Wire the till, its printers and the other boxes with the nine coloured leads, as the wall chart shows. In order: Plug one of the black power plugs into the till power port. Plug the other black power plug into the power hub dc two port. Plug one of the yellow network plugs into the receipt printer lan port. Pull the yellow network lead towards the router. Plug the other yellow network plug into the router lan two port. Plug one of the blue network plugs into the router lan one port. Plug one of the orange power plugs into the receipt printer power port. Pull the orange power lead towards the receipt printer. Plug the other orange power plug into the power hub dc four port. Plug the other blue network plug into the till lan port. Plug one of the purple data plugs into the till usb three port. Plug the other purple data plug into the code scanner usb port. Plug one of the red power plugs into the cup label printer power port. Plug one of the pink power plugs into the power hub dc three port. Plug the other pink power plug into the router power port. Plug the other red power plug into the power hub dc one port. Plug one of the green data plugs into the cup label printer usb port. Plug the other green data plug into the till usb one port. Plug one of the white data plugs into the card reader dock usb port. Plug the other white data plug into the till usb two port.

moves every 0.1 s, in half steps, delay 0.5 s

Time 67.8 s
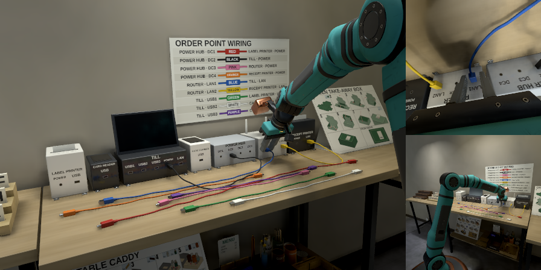C511 R556571536474582551411500455028

R486472431500548500500
R481484443500550500500
R479492454500550500500
R478496458500550500500
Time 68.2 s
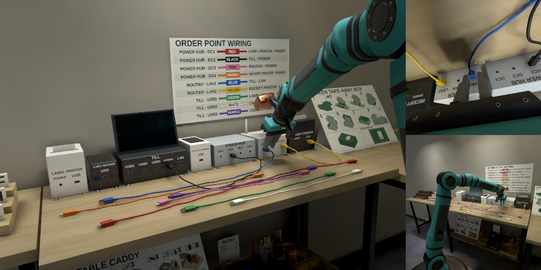C511 R557566530477582552409500460018

R478498460500550500500
R478498460500550498500
R478498458500550498500
R478496460502552500500
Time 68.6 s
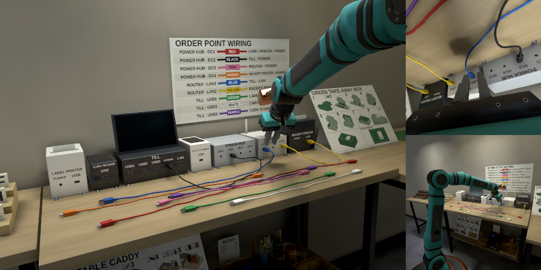C511 R556561519490582556402500483018

R478496460502552500500
R476496460502552500500
R478498460500550500500
R478498460500550500500
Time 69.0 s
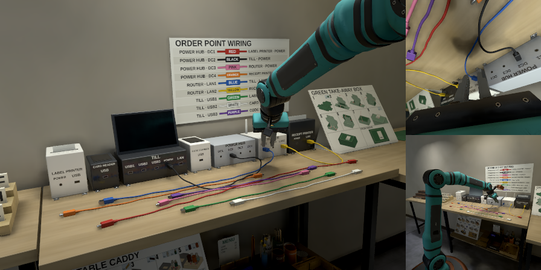C511 R553561513505582557400500509018

R478498458500550500500
R478498458500550500500
R478498458500550498500
R478498460500550500500
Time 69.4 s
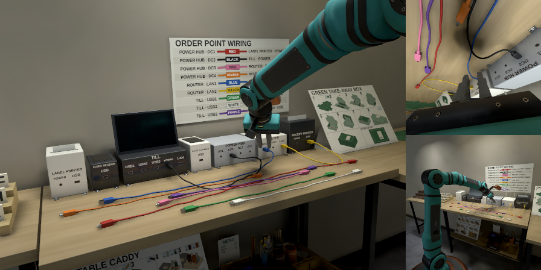C511 R549561506521582553407500537018

R478500458498550499500
R476504456498550500500
R475512454498550500500
R473522453500546500500
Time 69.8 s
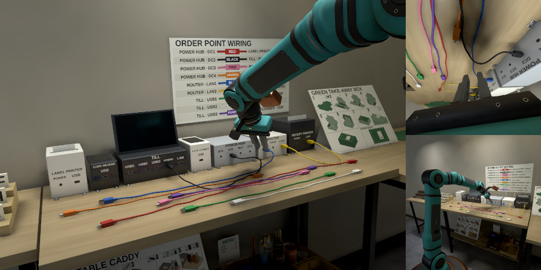C511 R546561500534582546420499560018

R475526454500540500500
R479526462500530500500
R488520474498520500500
R494510485
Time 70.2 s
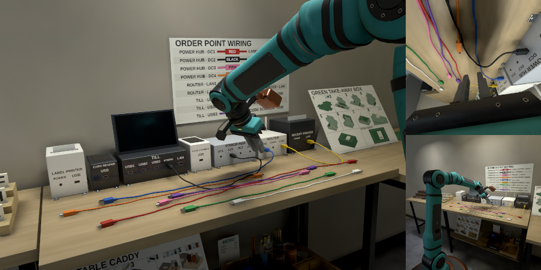C511 R542561494546582535440500580018

hold
hold
hold
hold
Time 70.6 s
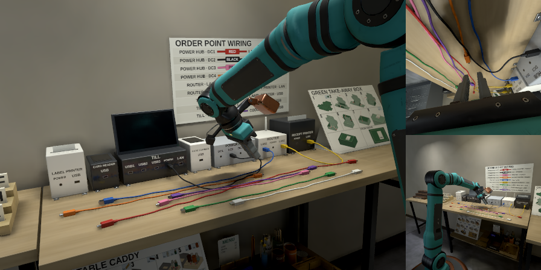C511 R538565487552582524460499591018

hold
hold
R502498500
hold
hold
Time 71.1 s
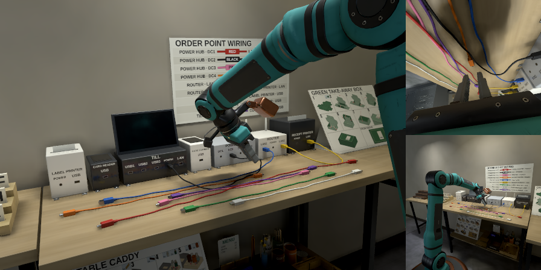C511 R537567485553582521464500593018

R510514500
R516528500502498500500
R516542500
R513544501
R506544501500498500500
R504542499
R502536500
R501526498
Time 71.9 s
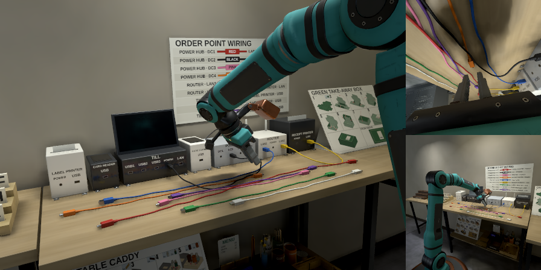C511 R539569485553582521463500593018

R502516500
hold
hold
R501502498500500500481
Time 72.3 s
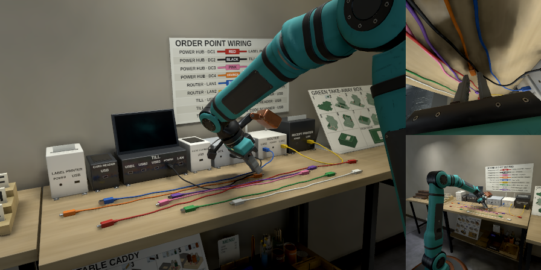C511 R540576486553582522462500593018

hold
hold
R501502498
hold
hold
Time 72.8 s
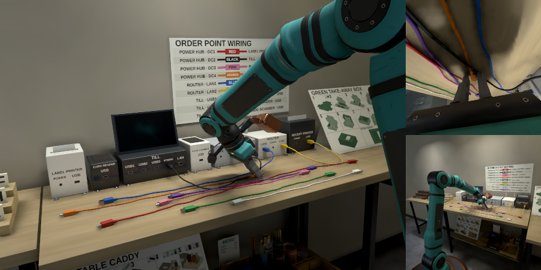C511 R540579486553582522462500593018

R504484501498496500500
R510466506498490500500
R520442514500480500500
R532426523500468500500
R545428535502458500500
R554438545502452500500
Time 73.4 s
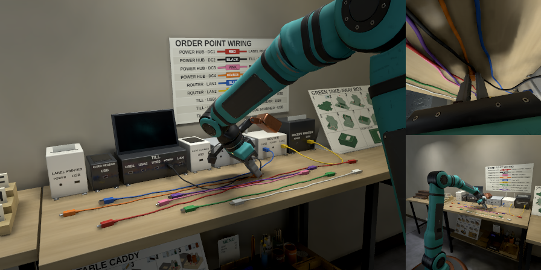C511 R540579486553582522462499593011

R564458555502450500500
R572472561502448500500
R579484566502448500500
R581492567502448500500
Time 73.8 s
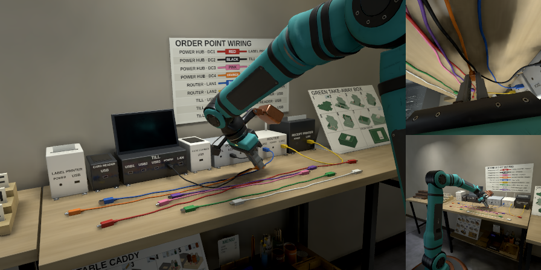C511 R543571488550582527452500588011

R582494569502448500500
R582494569502448500500
R582494569502448500500
R582494569502448500500
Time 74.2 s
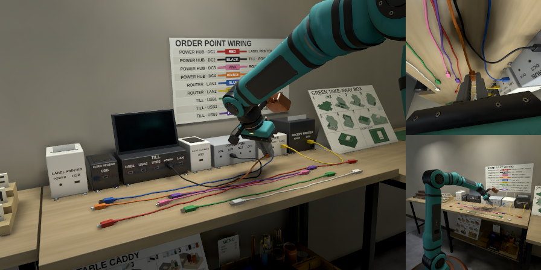C511 R552565497541582540430500571011

R582494569502448500500
R582494569502448500500
R581494567502448500500
R581494567500448500500
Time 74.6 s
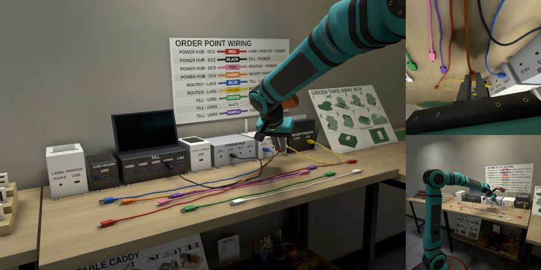C511 R565564508528582550413500549011

R581492567502448500500
R579494568500448500500
R573500567502446500500
R565506567502446500500
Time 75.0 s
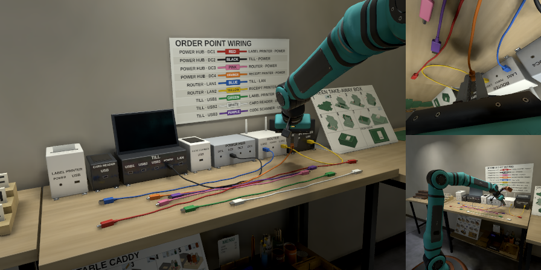C511 R578564520513582556403500522011

R548520565502448500500
R531532563502450500500
R511536557500458500500
R501532551500466500500
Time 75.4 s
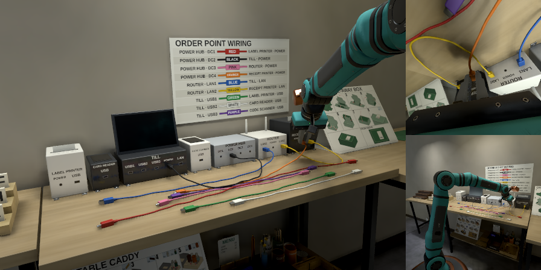C511 R590563531497582557400500494011

R494518538500478502500
R494510526
hold
hold
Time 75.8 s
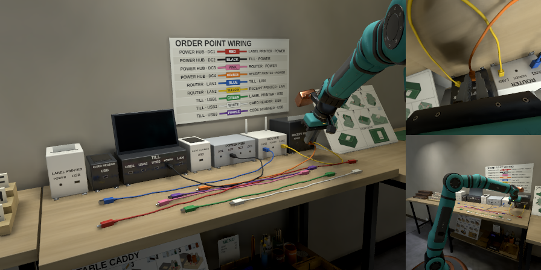C511 R598567541481582554406500467011

R498496500
hold
hold
hold
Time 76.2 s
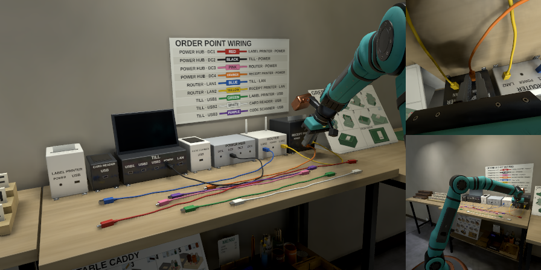C511 R597571548474582551410500456011

hold
hold
R497494497
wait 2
R491496506498500499500
R485496516497500497500
R481496523
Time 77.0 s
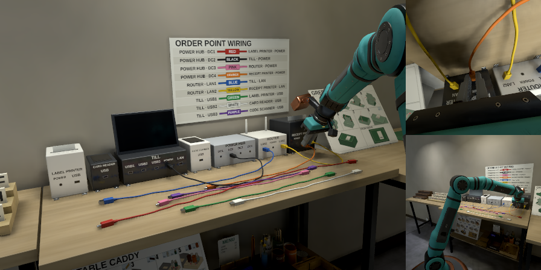C511 R597571548474582551411500455011

R481496525498500499500
R483498524
R485498526
R487500524
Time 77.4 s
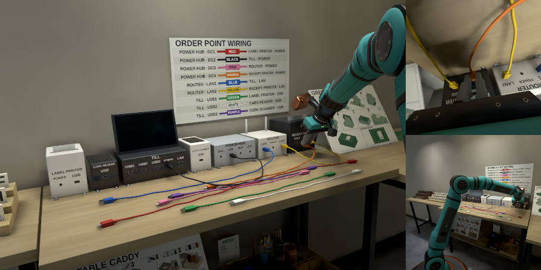C511 R597570549474582551410500455011

R486498520
R489498515502498500500
hold
hold
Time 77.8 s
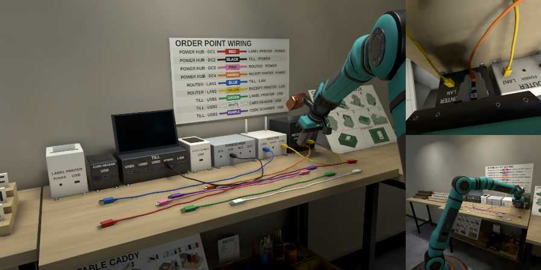C511 R594570553475583550411500455011

hold
R492498510
R491500512
hold
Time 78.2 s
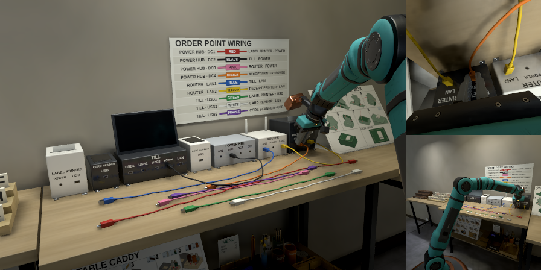C511 R593571555476584548411500455011

hold
R492498508
R494496501
R497496497
R497494495
R497494495
R497494495
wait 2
R497494495500500502518
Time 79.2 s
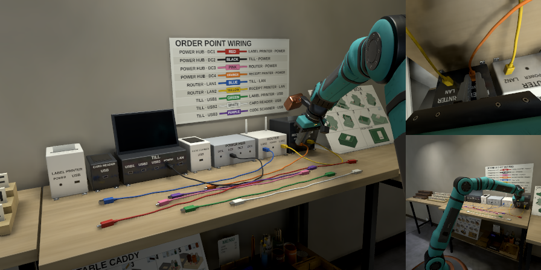C511 R593571555476584549411501455011

hold
hold
hold
R502490491500498500500
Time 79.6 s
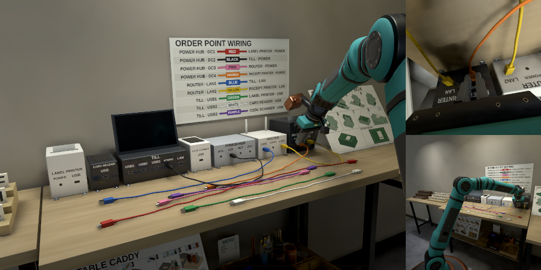C511 R593571555476583550411501455011

R503474477500494500500
R502456454502488500489
R499444433502478501500
R490446420502468501500
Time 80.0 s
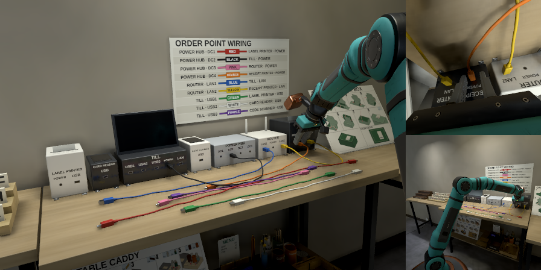C511 R593570554476583550411500455029

R482460420503458503500
R471474427502454501500
R462486435500450502500
R458494442500450500500
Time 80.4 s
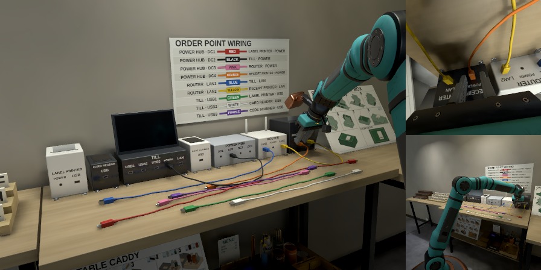C511 R593568552474583549412500453029

R455496447500450500500
R455498447500450500500
R455498447498450500500
R455498447498450500500
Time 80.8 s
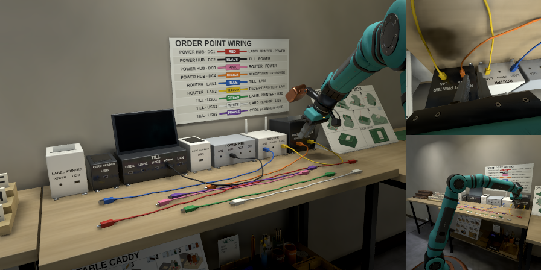C511 R592561540464582545422500437018

R455498447498450500500
R455498447499450502500
R455498447498450500500
R455498449498450500500
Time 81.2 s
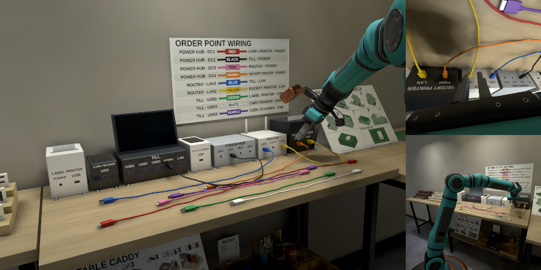C511 R585561531454582534442501418018

R455498449500450500500
R455498447500450500500
R455498447500450500500
R457498446498450500500
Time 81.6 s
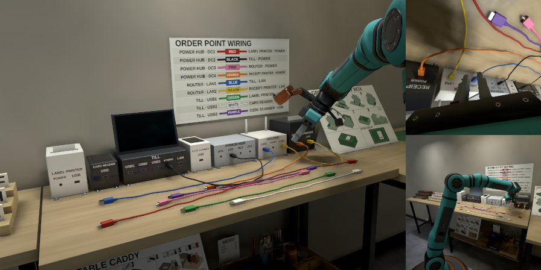C511 R578561523447582520466501406018

R455498447498450500500
R455498447498450500500
R455500447498450500500
R457506446498450500500
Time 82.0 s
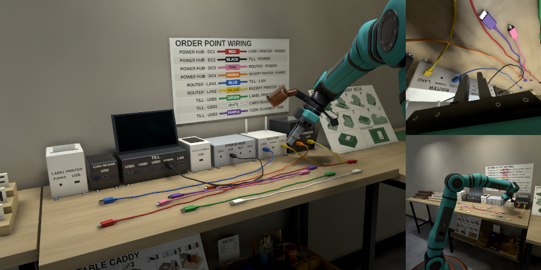C511 R571561515443582505493501400018

R457516448498452500500
R463520453500460500500
R469522462500470500500
R477516472500480500500
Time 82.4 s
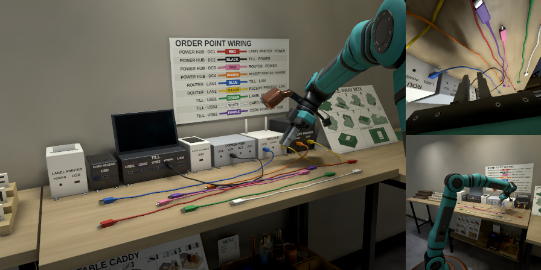C511 R564561507444582489520500402018

hold
hold
hold
hold
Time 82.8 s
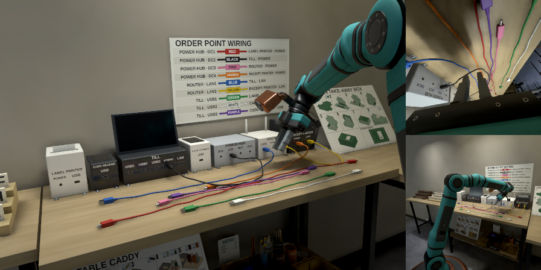C511 R558563499449582474545500411018

R490506492504500493500
R483514488509500486500
R476524483515500476500
R475532481518500469500
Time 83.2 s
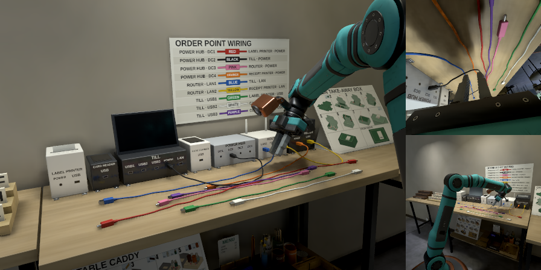C511 R555566496451582470552500415018

R480542486521500466500
R488548491521500466500
R495548495518500471500
R497544497513500478500
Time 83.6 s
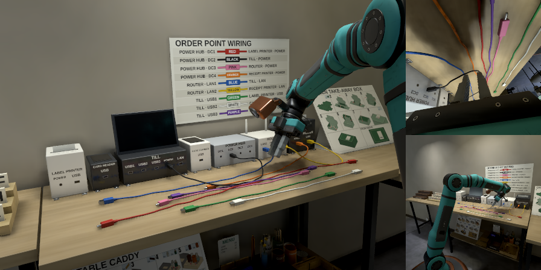C511 R554567495455585472553500415018

R500534498509500486500
R500522498
hold
R500502498
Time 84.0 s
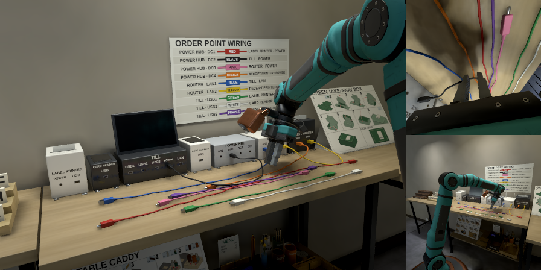C511 R551574493470594481553500415018

hold
R500498498500500500482
R500498498
hold
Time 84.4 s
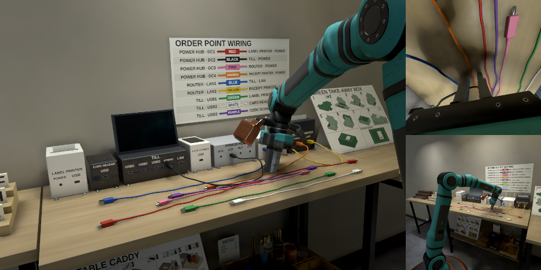C511 R551580493478597486553500415018

hold
hold
hold
hold
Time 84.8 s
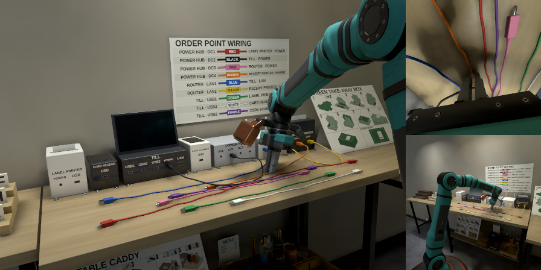C511 R551580493478597486553500415002

hold
R500500498
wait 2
R513496505
R528492514
R551488527
R570486537
R588486545
R602486550500502500500
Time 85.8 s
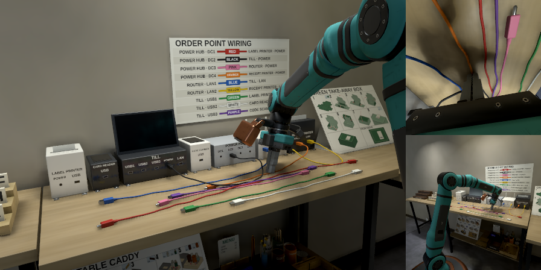C511 R551580493478597486553500415001

R609482555500506500500
R613478554500510500500
R615474554502512500500
R617474553501512498500
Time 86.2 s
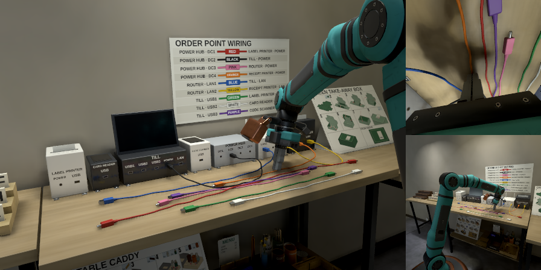C511 R559579498478597486553500415001

R616480551501510498500
R616486549
R611494544
R606498541500502500500
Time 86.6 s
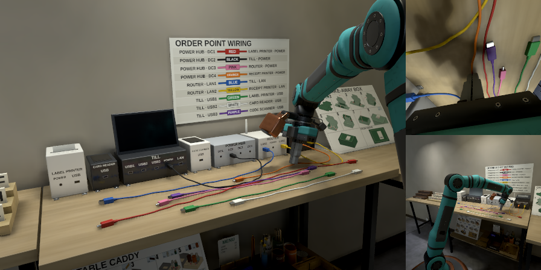C511 R576576507477596487550500413001

R595502538
R583504532
R563506524
R544504514500500498518
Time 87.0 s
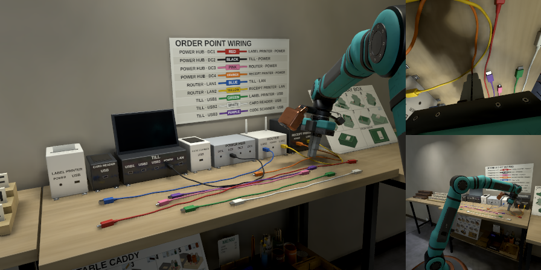C511 R594574515477597488545500411001

R524502507
hold
hold
R500492498
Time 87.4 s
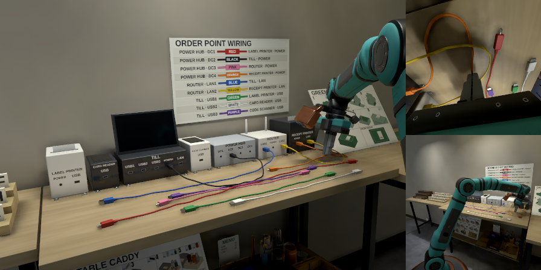C511 R609574522476596488545500411001

R492476494499500504500
R481456488496500509500
R458442477494500518500
R433440466491502523500
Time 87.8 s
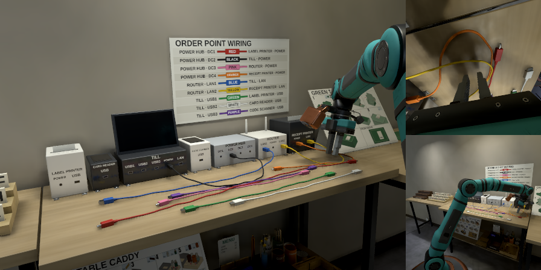C511 R613575523477597488545499411018

R405456454488504527500
R387474446486506530500
R374488441484506530500
R369494438486506530500
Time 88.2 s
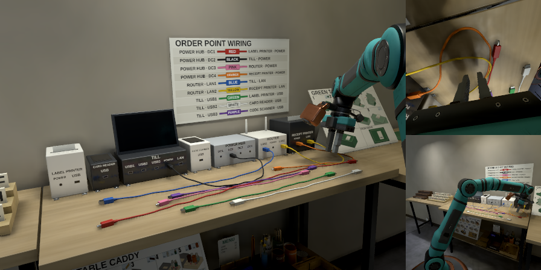C511 R612572523475596487545499411018

R366498436489504525500
R369502438492504520500
R375504438
R387506444
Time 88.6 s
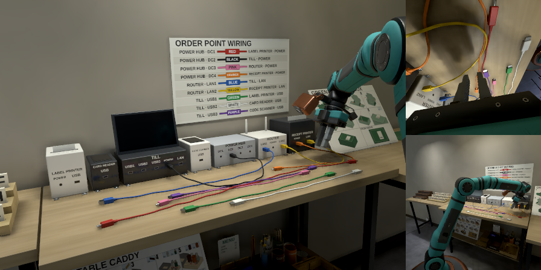C511 R598566516461590482543500410018

R409504453
R435502466
R463500480
R481500490
